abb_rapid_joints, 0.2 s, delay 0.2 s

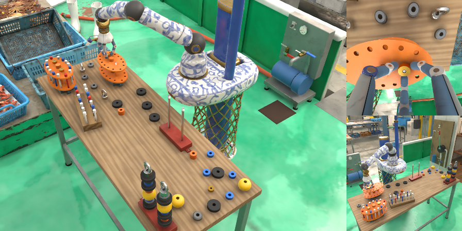R joints 31 55 -47 82 43 61 40, 334 -470 150, 0 -1 -100, -60 -80 0, 32, tips 0 -24 147, 21 12 147, -21 12 147. Torso joints 578. Base. Camera 1091 1262 1326, -43 -61 -67, -82 58 1
MoveAbsJ [31.1,55.0,-47.5,82.4,43.3,61.3,39.8], vmax, fine, tool0;
g_MoveTo 32.4;
Set_thumb [0.0,-23.9,147.0];
Set_index [20.7,12.4,146.5];
Set_middle [-21.1,12.3,146.9];
Set_torso [578.2];
Set_base [0.0,0.0,0.0];

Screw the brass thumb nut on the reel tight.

MoveAbsJ [31.2,55.2,-47.3,82.5,43.4,61.0,39.6], vmax, fine, tool0;
g_MoveTo 8.7;
Set_thumb [0.0,-11.8,143.5];
Set_index [9.8,5.3,142.8];
Set_middle [-9.1,5.6,142.5];
Set_base [-0.1,-0.2,0.0];
